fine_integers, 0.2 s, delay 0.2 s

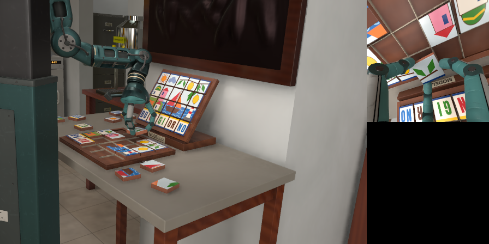R 208 -253 854, 1 -8 -100, 100 -2 2, 54, tips 0 -37 152, 28 16 151, -32 19 152. Base. Camera -957 -653 1195, 95 19 -24, 21 -97 6
20790,-25262,85443,21973,21447,-734,5450,0,-3678,15190,2833,1636,15138,-3218,1858,15195,0,0,0

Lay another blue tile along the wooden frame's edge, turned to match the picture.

20186,-26047,85225,22695,20542,-819,3987,0,-2726,14961,1934,1036,14937,-2018,958,14894,2,0,1
